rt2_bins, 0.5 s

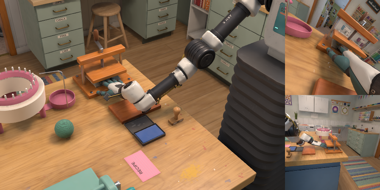R 530 -451 -18, 6 -30 -95, -11 -95 30, 50, tips 68 87 86, 34 146 93, 6 158 96, -23 149 91, -49 124 82. Camera 1086 591 946, -45 -64 -62, -83 56 2

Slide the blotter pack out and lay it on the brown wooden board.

0 127 134 123 139 128 129 124 128 128 128 128 128 128 128 128 127 128 129 127 128 128 128
